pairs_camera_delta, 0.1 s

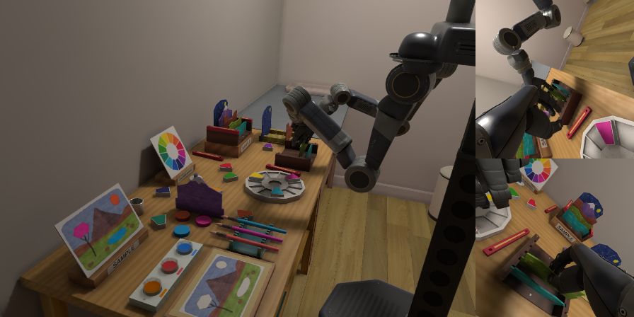R 275 -73 1483, -2 89 45, -96 -14 25, 0, tips 16 40 124, 24 54 125, 7 52 125, -10 43 56, -22 42 51. L 215 -62 1309, -26 72 65, -67 35 -65, 13, tips 15 -33 125, 24 -60 125, 6 -61 126, -10 -40 66, -21 -39 59. Base. Camera 621, 4 -91 -41

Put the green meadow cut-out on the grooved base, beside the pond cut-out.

R: position x=-1 y=-1 z=-1 rotation rx=+0.0 ry=+0.0 rz=+0.1 thumb thumb_x=+1 thumb_y=+11 thumb_z=-4 index index_x=-1 index_y=-5 index_z=-2 middle middle_x=-1 middle_y=-7 middle_z=-4 ring ring_x=+0 ring_y=+0 ring_z=+0 little little_x=+0 little_y=+0 little_z=+0 | L: position x=+0 y=+0 z=+0 grip=+1 thumb thumb_x=+0 thumb_y=+0 thumb_z=+0 index index_x=+0 index_y=+0 index_z=+0 middle middle_x=+0 middle_y=+0 middle_z=+0 ring ring_x=+0 ring_y=+0 ring_z=+0 little little_x=+0 little_y=+0 little_z=+0 | base forward=+0 left=+0 turn_left=+0.0
